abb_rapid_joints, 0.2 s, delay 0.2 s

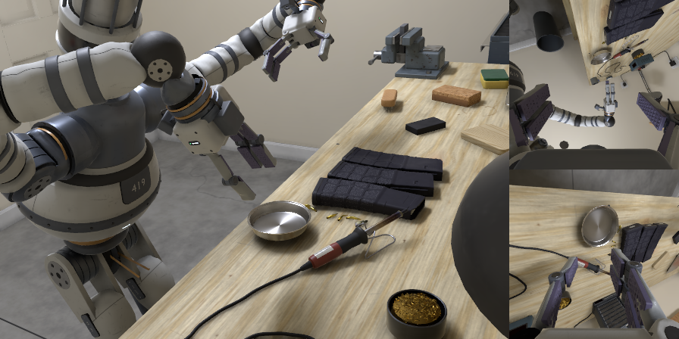R joints 158 41 61 90 -44 -69 40, 466 -132 151, 23 45 -86, -6 89 45, 50. L joints 152 79 79 100 -31 -79 113, 359 239 207, 19 -83 -52, 94 1 33, 120. Torso joints 400. Camera 853 -731 499, -48 76 -43, 86 50 -9
T_ROB_R: MoveAbsJ [157.5,41.0,60.9,89.6,-43.6,-68.6,39.6], vmax, fine, tool0;
T_ROB_R: g_MoveTo 50.0;
T_ROB_L: MoveAbsJ [152.3,78.9,79.2,100.0,-31.1,-79.4,112.8], vmax, fine, tool0;
T_ROB_L: g_MoveTo 120.0;
Set_torso [400.3];

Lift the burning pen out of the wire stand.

T_ROB_R: MoveAbsJ [158.1,36.6,50.6,87.1,-37.1,-58.3,79.0], vmax, fine, tool0;
T_ROB_L: MoveAbsJ [152.2,78.9,79.1,100.0,-31.0,-79.3,112.7], vmax, fine, tool0;
